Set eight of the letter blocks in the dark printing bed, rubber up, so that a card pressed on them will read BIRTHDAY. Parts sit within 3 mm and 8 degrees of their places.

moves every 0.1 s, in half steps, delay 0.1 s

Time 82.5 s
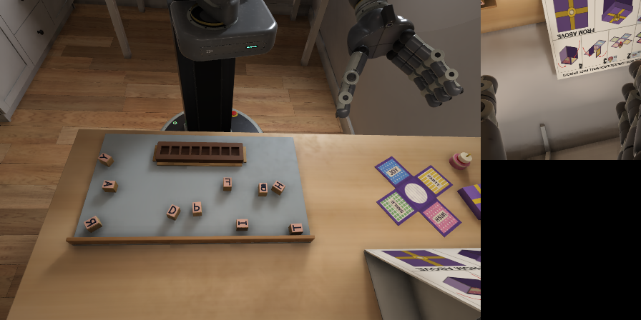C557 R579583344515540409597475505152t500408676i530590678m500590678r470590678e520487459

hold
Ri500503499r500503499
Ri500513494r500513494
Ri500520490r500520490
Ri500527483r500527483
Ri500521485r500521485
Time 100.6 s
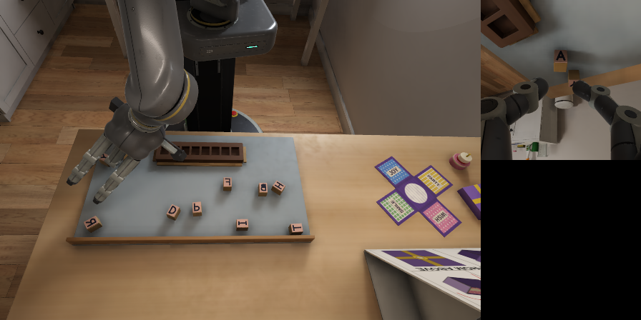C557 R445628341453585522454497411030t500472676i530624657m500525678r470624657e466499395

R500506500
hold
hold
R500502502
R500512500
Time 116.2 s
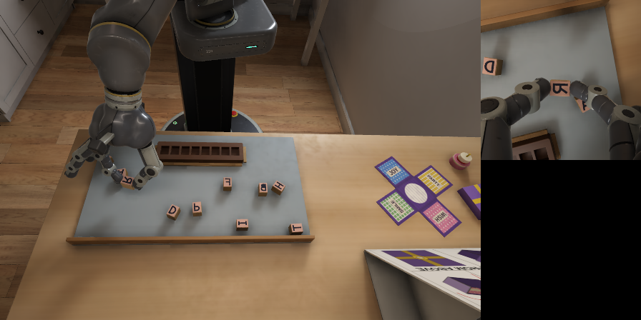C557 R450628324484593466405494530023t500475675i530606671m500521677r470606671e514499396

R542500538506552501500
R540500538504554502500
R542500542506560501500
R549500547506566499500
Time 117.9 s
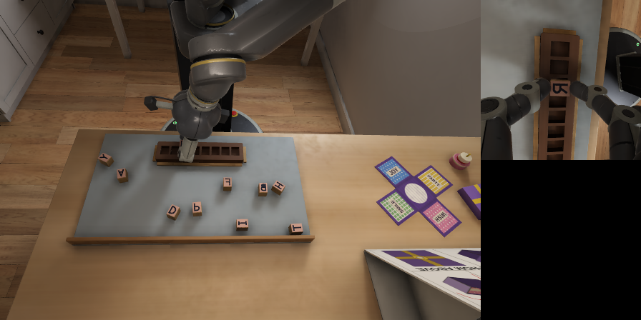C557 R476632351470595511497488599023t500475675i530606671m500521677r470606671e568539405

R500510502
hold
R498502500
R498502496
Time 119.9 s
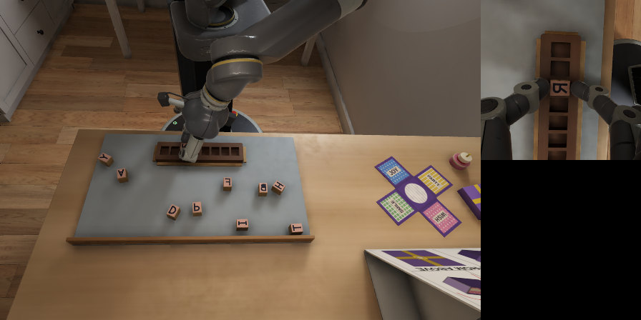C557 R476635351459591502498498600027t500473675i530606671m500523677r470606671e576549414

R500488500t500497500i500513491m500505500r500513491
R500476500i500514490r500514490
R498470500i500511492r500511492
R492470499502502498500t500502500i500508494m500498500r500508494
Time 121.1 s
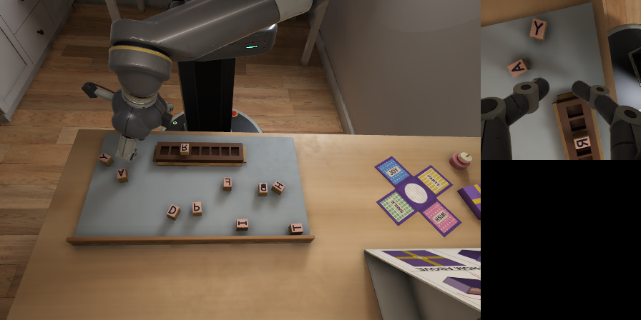C557 R443628346475596511530496595029t500473676i530624658m500525678r470625657e544538376

R414500486495524490500
R447500491495514494500
R478500496496506498500
R498502498
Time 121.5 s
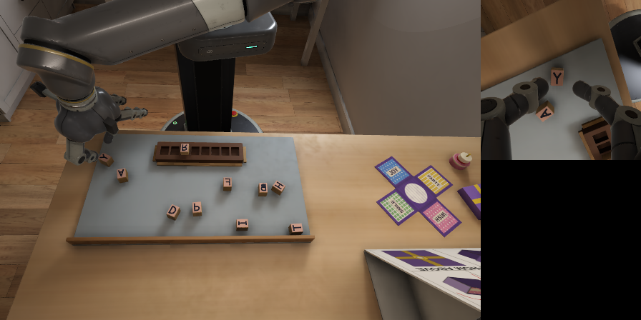C557 R428629343483598512543496590030t500472676i530624657m500525678r470625657e530538368

hold
hold
hold
R500504500
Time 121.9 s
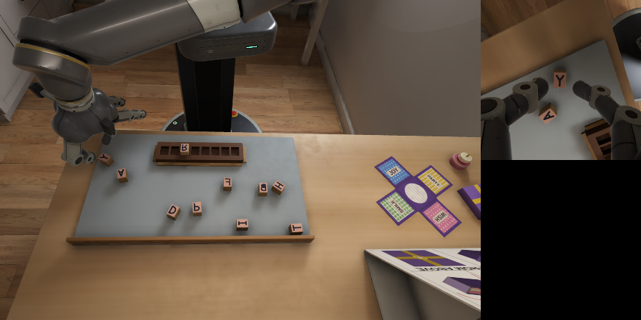C557 R428629343483598511543497590030t500472676i530624657m500525678r470625657e530538367

R500522500
R500536500
R500536500
R500530500t500504500m500497500
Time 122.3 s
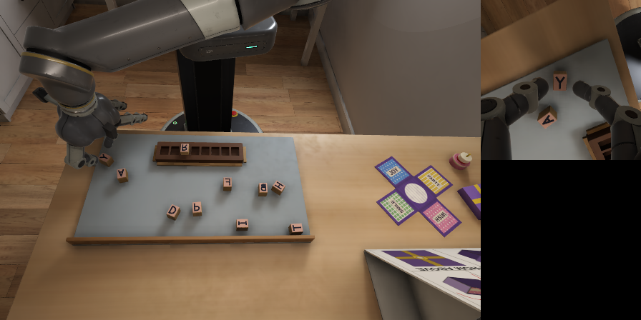C557 R428633343483598511543497590030t500472676i530624657m500525678r470625657e530540366

R500518500t500507500m500494500
R500510500t500503499i500498502m500496499r500498501
R500506500t500502500i500501500m500498500r500499500
R500504502t500504500i500501500m500496500r500501499
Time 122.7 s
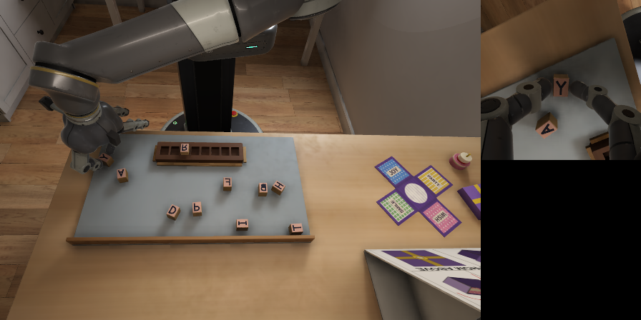C557 R428638343483598511543497590021t500477676i530624657m500521677r470624657e530543365

Rm500497501
R500502500t500504500m500496500
Rt500501499i500499501m500498499r500499501
Rt500502499i500497503m500495498r500493506
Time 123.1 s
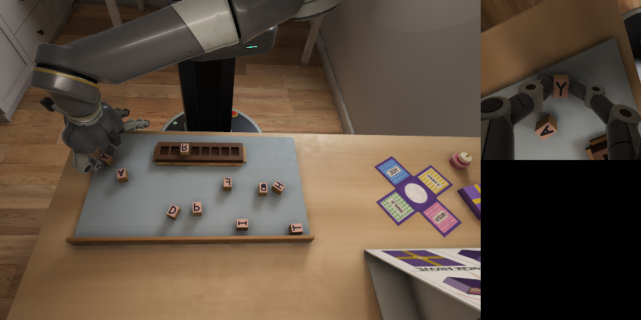C557 R428638343482598511543497590017t500479676i530624657m500519678r470625656e530543365

Ri500494505r500493506
Rt500504499i500493506m500494498r500492506
R500498500i500494505r500492506
R500486500i500495504r500492506
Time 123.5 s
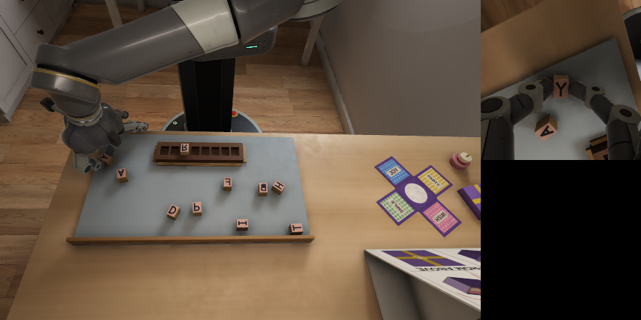C557 R428639343483598511543497590017t500479675i530619662m500519678r470618662e530543365

R504470500500498500500t500503499r500492505
R516456502502488500500r500493504
R533452505502476498500
R559464508502458498500
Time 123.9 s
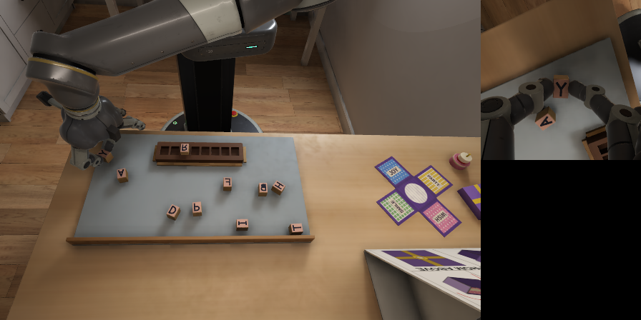C557 R429633343482598511540497592016t500479675i530614666m500519678r470608669e531539367

R584482512504440498500
R600492512506430497500
R604498514506426495500
R604500514506426495500r500499501
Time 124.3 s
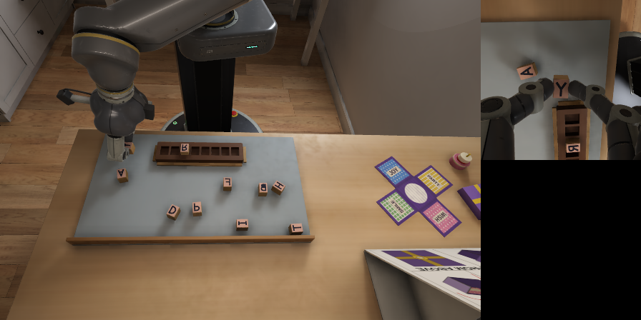C557 R449627345480598504491494599016t500479675i530614666m500519678r470606670e545523389

R604500514506426497500
R604500512506426499500
R604500512508426499500
R604500514508428499500
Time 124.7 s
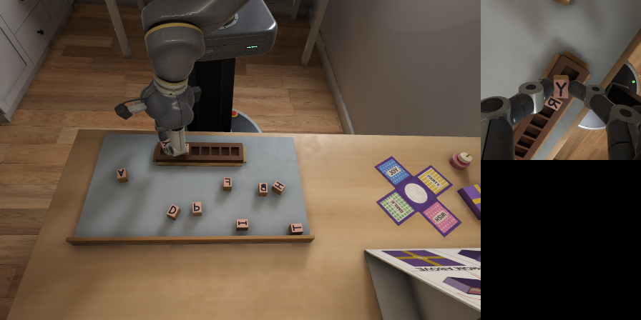C557 R469628348481598498443491582016t500479675i530614666m500519678r470606671e550514405

R604500514506428499500
R604500512506426499500
R600500512506428501500
R588502511504438502500
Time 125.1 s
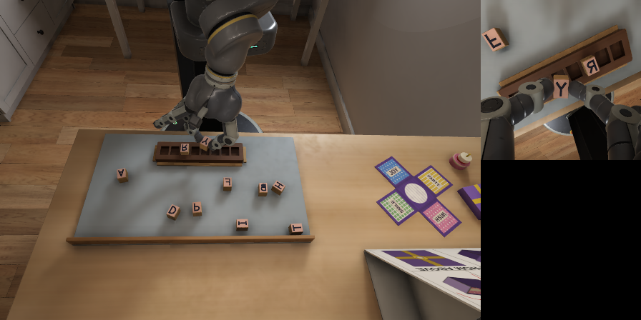C557 R495627351483598492406487531016t500479675i530614666m500519678r470606671e549504429

R571506509502450502500
R543514506502470500500
R518522502502486498500
R504522500
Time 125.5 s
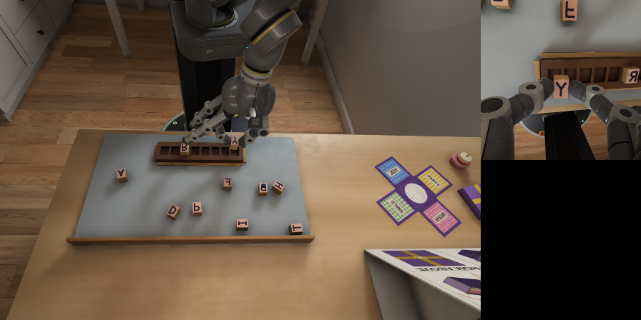C557 R509630353485598488401485499016t500479675i530614666m500519678r470606671e547502433

R500518500
R500510500
hold
hold
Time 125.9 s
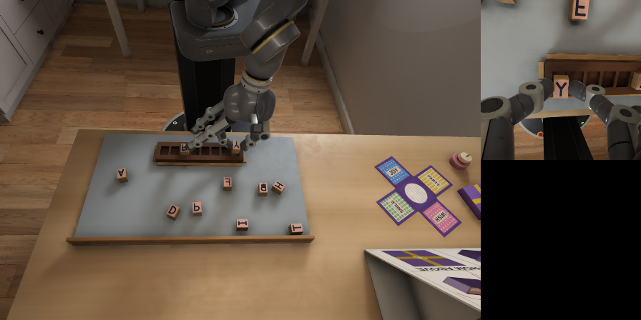C557 R509633352486598489401485498016t500479675i530614666m500519678r470606671e547502431

hold
R500500500498498502500
R500500498496498502500
R500504500
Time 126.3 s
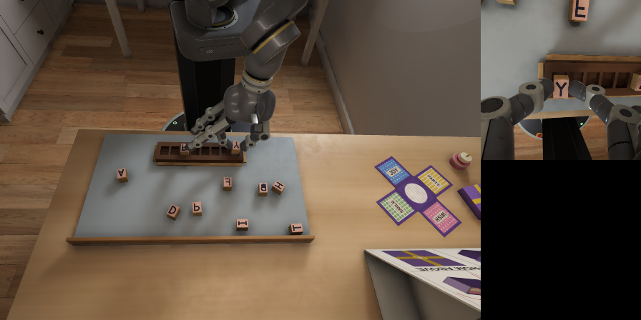C557 R509633352485598487401485497016t500479675i530614666m500519678r470606671e548502432

R500506500498500500500
hold
R500502500
R502502498
